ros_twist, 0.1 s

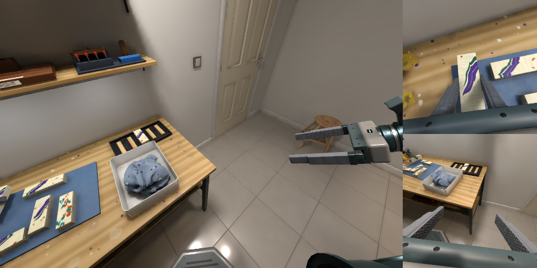R 393 -344 349, 47 63 -62, 74 -67 -12, 128. L 432 852 73, 51 21 -83, 39 -92 0, 49. Base. Camera 134 -6 675, 73 -7 -68, -10 -100 0

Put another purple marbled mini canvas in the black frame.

right_twist: {linear: {x: 0.000, y: 0.000, z: 0.000}, angular: {x: 0.00, y: 0.00, z: 0.00}}
right_gripper: {position: 0.128}
left_twist: {linear: {x: 0.167, y: -0.204, z: 0.050}, angular: {x: -0.01, y: 0.00, z: 0.16}}
left_gripper: {position: 0.037}
cmd_vel: {linear: {x: 0.000, y: 0.000}, angular: {z: 0.00}}
